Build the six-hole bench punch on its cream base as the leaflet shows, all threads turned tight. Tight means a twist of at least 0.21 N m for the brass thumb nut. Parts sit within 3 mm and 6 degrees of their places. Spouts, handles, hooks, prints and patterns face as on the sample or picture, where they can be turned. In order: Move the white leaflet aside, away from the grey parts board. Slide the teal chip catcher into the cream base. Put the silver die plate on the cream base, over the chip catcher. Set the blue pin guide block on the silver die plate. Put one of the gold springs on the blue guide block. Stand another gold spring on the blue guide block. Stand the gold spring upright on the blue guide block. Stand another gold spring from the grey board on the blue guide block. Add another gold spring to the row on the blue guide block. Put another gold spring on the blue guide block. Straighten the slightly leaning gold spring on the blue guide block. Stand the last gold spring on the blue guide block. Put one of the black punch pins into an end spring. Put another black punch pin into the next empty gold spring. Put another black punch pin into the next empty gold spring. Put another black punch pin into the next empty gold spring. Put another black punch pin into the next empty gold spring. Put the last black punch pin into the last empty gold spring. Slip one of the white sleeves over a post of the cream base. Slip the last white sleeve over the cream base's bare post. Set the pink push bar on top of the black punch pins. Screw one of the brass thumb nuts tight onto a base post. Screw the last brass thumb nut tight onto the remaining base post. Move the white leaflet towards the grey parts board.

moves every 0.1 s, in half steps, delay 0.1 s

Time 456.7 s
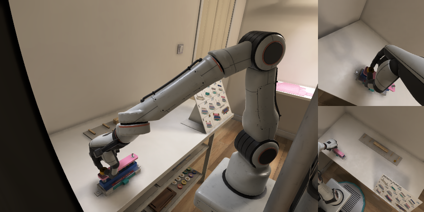C524 R456629382500600500424500565011t525544654i525587656m509564589r485561580l469560572e572513386

hold
R502500501t500510496i502490496
R502502501t500511496i502490495
R502506501t500512496i502489495
R503506500500504500500t501512496
R503502500500516500500
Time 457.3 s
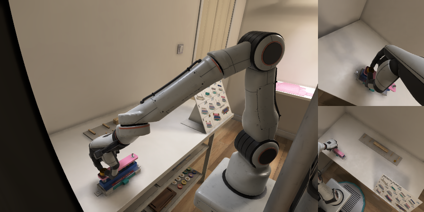C524 R456631382500600500424500565010t524544654i525587656m509564589r485561580l469560572e571513386

R504500498500530500500
R504500498500546500500
R504500498500560500500
R504500498500568500500
R502500497501572498500
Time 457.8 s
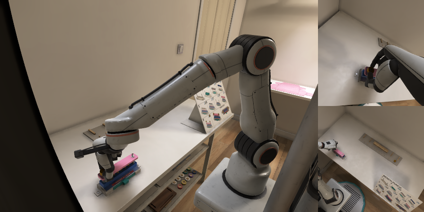C524 R456631382499600500450500586010t524545654i525587657m509564589r485561580l469560572e564516383

R502500497501574498500
R502500497500574497500
R502500497498572499500
R501500498498574499500
R501500498500574500500
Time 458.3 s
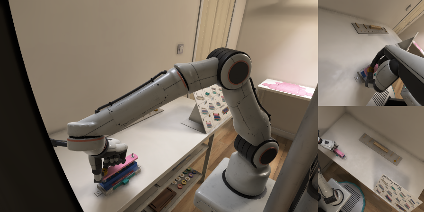C524 R456630381499600500522500597010t524545654i525587657m509564589r485561580l469560572e547525377

R501500498501572498500
R501500498498572499500
R501500498498574499500
R501500498498574499500
R501500498498574499500
